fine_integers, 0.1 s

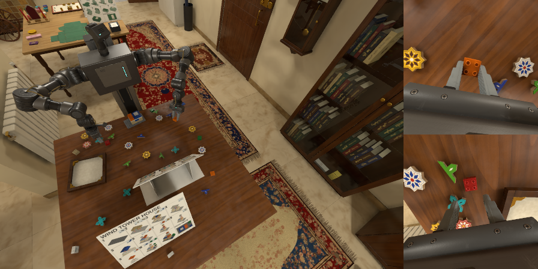R 482 -295 87, 0 1 -100, 100 3 0, 49. L 561 268 84, 19 -29 -94, -84 -54 -1, 30. Base. Camera 1394 -20 1156, -46 31 -83, 49 87 5
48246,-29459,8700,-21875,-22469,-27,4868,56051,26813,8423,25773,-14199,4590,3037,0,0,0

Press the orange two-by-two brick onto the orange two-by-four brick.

48386,-35607,8240,-25122,-18945,42,4868,53093,21809,8951,22880,-17755,4087,0,14,-1,2
